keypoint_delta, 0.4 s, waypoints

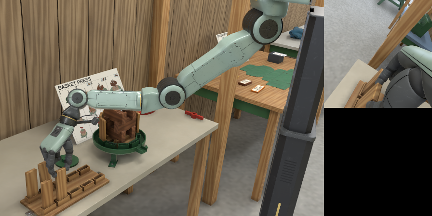R -305 773 1111, 7 100 -6, -60 0 -80, 20, tips 20 29 148, 20 83 150, 8 53 77, -13 50 68. Base. Camera 930, 3 41 91, 100 -8 0

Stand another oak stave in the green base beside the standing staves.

R517465518490500485503500512t501512497i502487497m500500500r500502499 B500500500
